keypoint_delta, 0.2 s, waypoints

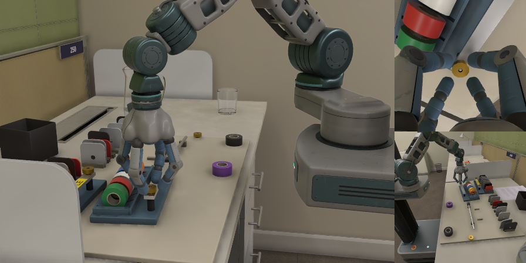R -103 388 938, 0 100 0, 94 0 -35, 35, tips 0 -27 157, 28 0 157, 0 27 157, -27 0 158. Base. Camera 480, 0 29 96, 100 1 0

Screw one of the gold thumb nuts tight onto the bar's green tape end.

R500501500497500477503500523t500501500i499500500m500500500r501500500
